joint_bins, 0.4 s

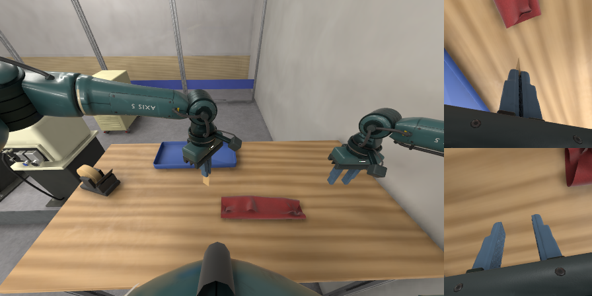R joints 103 70 -114 103 -88 79 -148, 430 -382 117, -1 0 -100, 3 100 0, 36. L joints 105 19 -108 97 -77 76 -52, 438 37 160, 0 1 -100, -81 59 0, 2. Torso joints 440. Base. Camera 114 -2 527, 76 -2 -65, -3 -100 0

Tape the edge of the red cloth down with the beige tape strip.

128 128 128 128 128 128 128 83 122 76 131 103 126 121 209 0 128 128 128 128
